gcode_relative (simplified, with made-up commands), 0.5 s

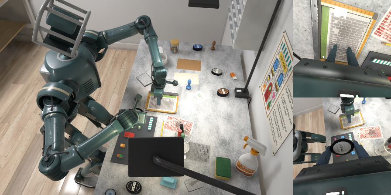R 396 -177 210, -2 71 -71, 100 1 -1, 69. L 460 87 27, 1 0 -100, 1 -100 0, 31. Base. Camera 590 -864 1086, -14 67 -73, 98 19 -2

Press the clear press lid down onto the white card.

T1 G91 G1 X0.0 Y0.0 Z0.0 A0.0 B0.0 C0.0 S62.1
T2 G91 G1 X27.7 Y0.1 Z10.9 A0.1 B0.1 C0.4 S84.8
